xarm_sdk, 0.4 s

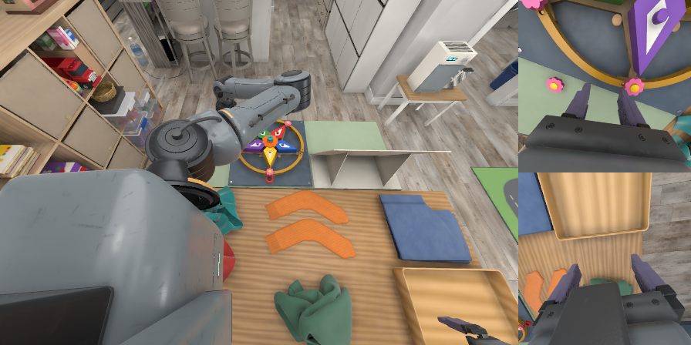R 628 -158 222, 14 2 -99, -2 -100 -2, 94. L 72 629 68, 0 0 -100, 13 -99 0, 50. Base. Head 86 63. Camera 165 63 782, 3 45 -89, 100 -7 0
right.set_servo_cartesian([628.2, -158.4, 221.6, -178.8, -8.3, -1.3])
right.set_gripper_position(850)
left.set_servo_cartesian([72.5, 628.8, 67.5, 179.9, -0.1, 7.3])
left.set_gripper_position(455)
base.move(0.0, 0.0, 0.0)
head.move(85.9, 63.0)

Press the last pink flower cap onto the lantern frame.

right.set_servo_cartesian([628.3, -158.3, 221.4, -178.9, -8.3, -1.3])
left.set_servo_cartesian([40.2, 710.5, 51.9, 180.1, 0.0, -8.7])
